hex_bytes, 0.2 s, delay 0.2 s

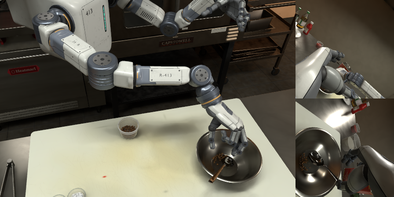R 226 648 484, -11 89 -44, 93 -6 -35, 46, tips 15 17 124, 24 77 125, 6 77 125, -10 40 66, -21 39 60. L 231 393 785, -58 13 -81, -80 11 59, 96, tips 15 12 123, 21 -106 124, 4 -106 125, -13 -107 122, -28 -104 102. Camera 785, 1 69 73, 100 -1 0

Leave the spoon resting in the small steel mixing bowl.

7AE6F670E8008008006988007EF800801810800800812800800800800800800800800800800800800800000800800800800800800800800800800800800800800800
